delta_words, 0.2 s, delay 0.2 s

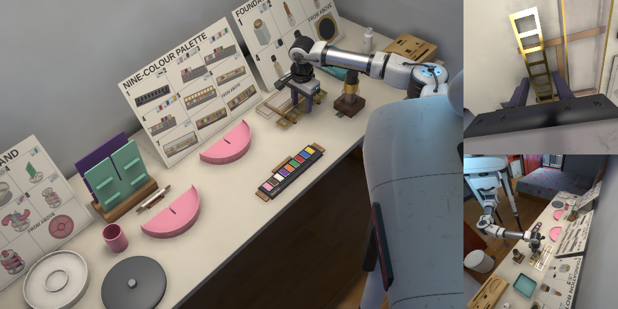R 109 1105 1145, 0 100 0, -68 0 73, 48. Base. Camera 1909, -8 75 65, 99 11 0

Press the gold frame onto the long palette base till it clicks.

R right 0 close 40
